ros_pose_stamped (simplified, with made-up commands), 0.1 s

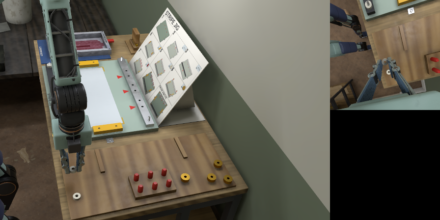R 325 -246 82, 1 13 -99, 100 0 1, 21. Base. Camera 241 -1023 943, 32 71 -63, 94 -32 12
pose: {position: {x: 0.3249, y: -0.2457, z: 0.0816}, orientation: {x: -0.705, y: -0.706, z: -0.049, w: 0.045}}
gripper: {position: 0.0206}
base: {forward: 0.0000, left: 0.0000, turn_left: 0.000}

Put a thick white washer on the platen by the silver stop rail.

pose: {position: {x: 0.3554, y: -0.2248, z: 0.0989}, orientation: {x: -0.704, y: -0.707, z: -0.049, w: 0.048}}
gripper: {position: 0.0000}
